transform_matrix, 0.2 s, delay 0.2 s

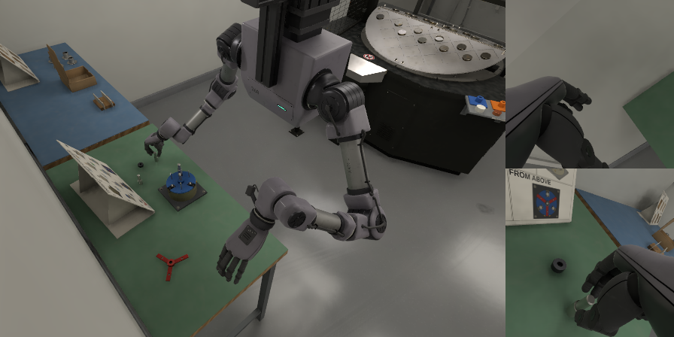R 262 -583 55, 1 -1 -100, 50 -87 2, 25, tips 15 27 125, 22 67 126, 5 67 125, -11 40 66, -27 38 59. L 440 270 409, 0 0 -100, -100 0 0, 96, tips 15 12 123, 26 -105 124, 5 -106 125, -16 -106 122, -40 -102 103. Base. Camera 722 572 1193, -49 -48 -72, -74 68 5
right matrix: 0.866 0.500 0.011 0.262 0.500 -0.866 -0.015 -0.583 0.002 0.018 -1.000 0.055; gripper: 0.025; thumb: 0.015 0.027 0.125; index: 0.022 0.067 0.126; middle: 0.005 0.067 0.125; ring: -0.011 0.040 0.066; little: -0.027 0.038 0.059
left matrix: 0.000 -1.000 0.000 0.440 -1.000 0.000 -0.001 0.270 0.001 0.000 -1.000 0.409; gripper: 0.096; thumb: 0.015 0.012 0.123; index: 0.026 -0.105 0.124; middle: 0.005 -0.106 0.125; ring: -0.016 -0.106 0.122; little: -0.040 -0.102 0.103
base: 0.000 0.000 0.000

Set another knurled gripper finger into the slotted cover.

right matrix: 0.866 0.500 0.011 0.262 0.500 -0.866 -0.015 -0.583 0.003 0.018 -1.000 0.055; gripper: 0.012; thumb: 0.015 0.033 0.125; index: 0.021 0.059 0.126; middle: 0.005 0.060 0.125
left matrix: 0.000 -1.000 0.000 0.440 -1.000 0.000 -0.001 0.269 0.001 0.000 -1.000 0.410
